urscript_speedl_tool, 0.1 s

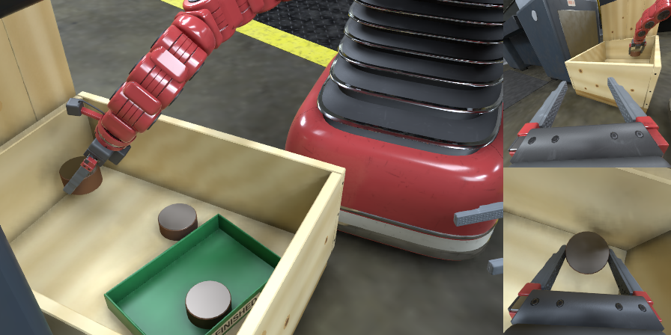R -346 629 746, -62 77 15, 23 -1 97, 75. L 293 481 430, -98 13 -13, -12 9 99, 80. Camera 791, -1 64 77, 100 1 0

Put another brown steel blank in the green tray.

speedl(in_tool([-0.020, -0.042, -0.049, 0.00, 0.00, 0.00]), a=5) # right
rq_move(54) # right
speedl(in_tool([0.002, 0.002, 0.003, 0.00, 0.00, 0.00]), a=5) # left
rq_move(0) # left
